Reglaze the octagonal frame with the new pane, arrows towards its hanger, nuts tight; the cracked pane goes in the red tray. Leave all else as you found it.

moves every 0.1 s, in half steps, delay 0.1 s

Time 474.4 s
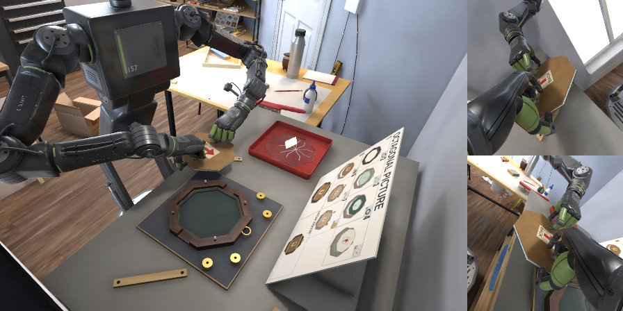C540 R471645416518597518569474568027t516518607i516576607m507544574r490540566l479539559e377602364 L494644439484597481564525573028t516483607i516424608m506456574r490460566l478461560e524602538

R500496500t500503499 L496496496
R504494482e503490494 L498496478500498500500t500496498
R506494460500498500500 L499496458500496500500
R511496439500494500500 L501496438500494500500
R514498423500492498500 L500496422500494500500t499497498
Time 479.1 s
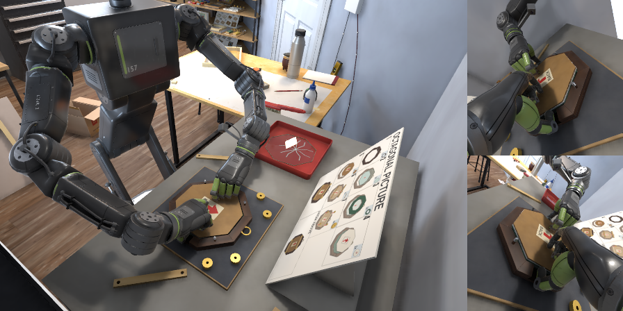C540 R478654360515596522557473578027t517518607i516576607m507544574r490540566l479539559e397600364 L497653386487597480552524582026t519481606i516425607m506456574r490460566l478461560e517611489

Rt500503499 L498502498t498499499i500499501
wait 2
R503496506t500503499 L496496498
R503492506 L498490498t498500500
R503490506i500499500 L498490498
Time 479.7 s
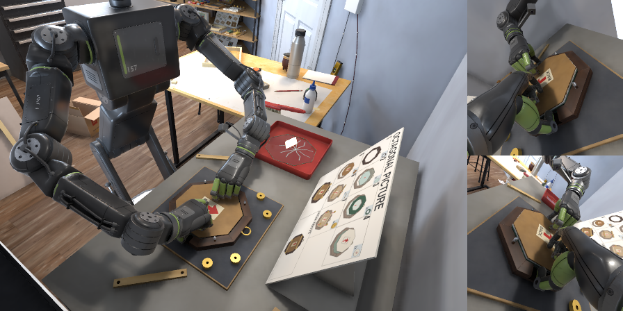C540 R478654360515596522557474578027t517518606i516576608m507544574r490540566l479539559e397600364 L497653386487597480551524582026t518481606i516424608m506456574r490460566l478461560e517611489

R503490506t500503499 L498490498
R503492506
R503496506 L500494500
R503500506 L500498500t500498499
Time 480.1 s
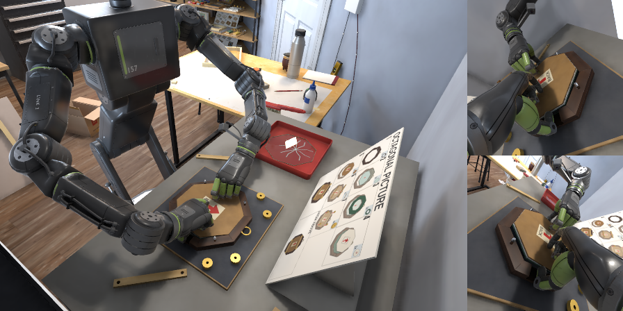C540 R479653359515596522557474578026t517519606i516575608m507544574r490540566l479539559e397599364 L497652386487597480552524582027t517483607i516424608m506456574r490460566l478461560e517610489

R503504506 L498502500
R503506508 L498504500
R503504508t499502499 L496502500
R501500508i500501500 Lt500498499
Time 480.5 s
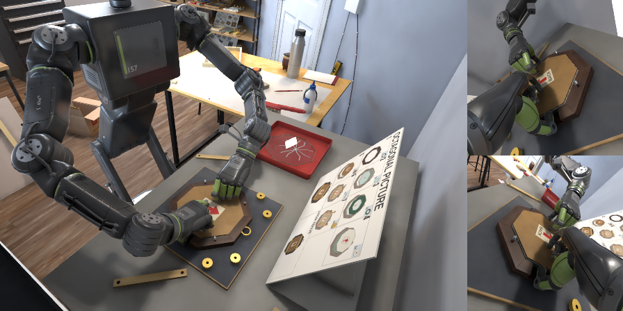C540 R479655359515596522557474578025t517519606i516575607m507544574r490540566l479539559e398600364 L498654385487597480552524582027t518482606i516424608m506456574r490460566l478461560e517611489

R499498510 L494496501
Rt499501499 Lt501498499
hold
hold
R500498504t500501500 L498496504
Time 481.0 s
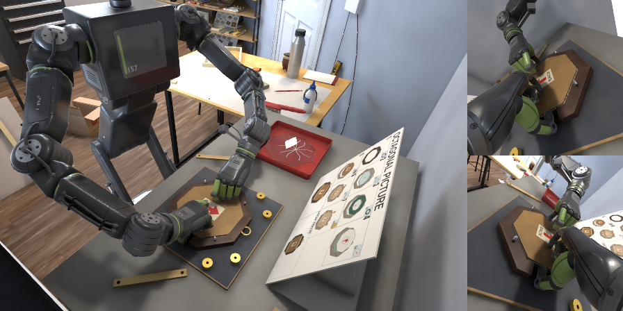C540 R479655360515597522557474578026t516519606i516576607m507544574r490540566l479539559e398600364 L497654386488597480552524582027t518482606i516424608m506456574r490460566l478461560e517611489

R498498502t501501500 L499496506i500501500
R496498500 L501496508
R494498497 L503496510
R494496495t500500501 L505494511
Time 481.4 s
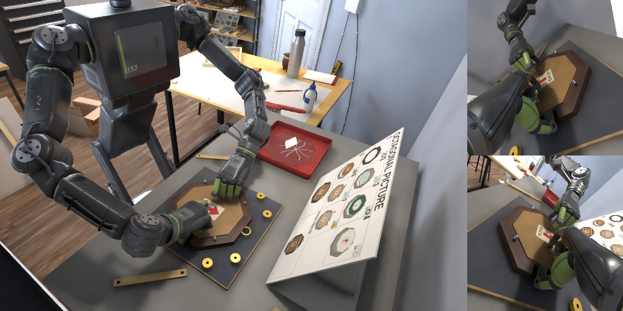C540 R478655359515596522556474578025t517520606i516576607m507544574r490540566l479539559e398600364 L497654387487597479552524582025t518481606i516425608m506456574r490460566l478461560e517611490

R496492496 L505492509t499501501
R498484498t499499500 L504486504t498501501
R498480502 L502480504
R498484502 L500484504
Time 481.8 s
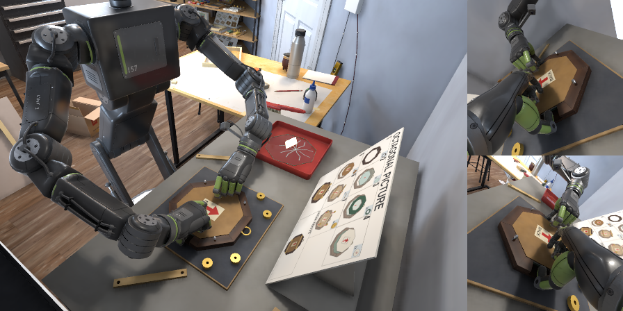C540 R478653358515596522557474578026t516519606i516576607m507544574r490540566l479539559e397599364 L498652387487597480551524582025t517481606i516425608m506456574r490460566l478461560e518611491

Rt500499500
R500496504
L500498502
hold
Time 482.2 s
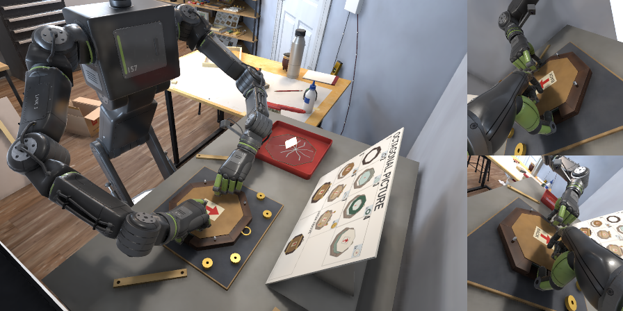C540 R477652358515596522557474578026t516518606i516576607m507544574r490540566l479539559e397599364 L498651388487597480551524582025t516481606i516425608m506456574r490460566l478461560e518610491

hold
hold
R499496506 L500498504
hold
R500498504
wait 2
R500490502 L500490504
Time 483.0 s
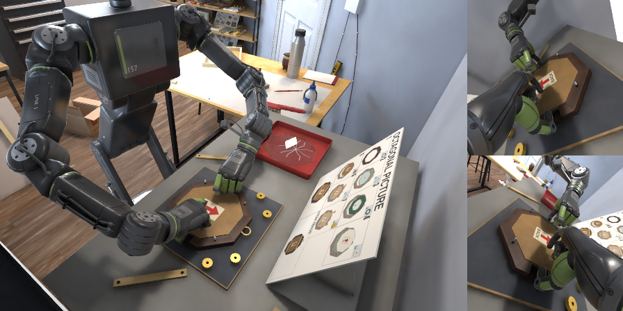C540 R477652358515596522557474578027t516518606i516576607m507544574r490540566l479539559e397599364 L498651388487597480551524582025t516481606i516425608m506456574r490460566l478461560e518610491

R500480502 L500480504
R500470504 L500472502
R498466502500504500500 L500466504
R491456491502526504500 L496456516502496500500e519478510
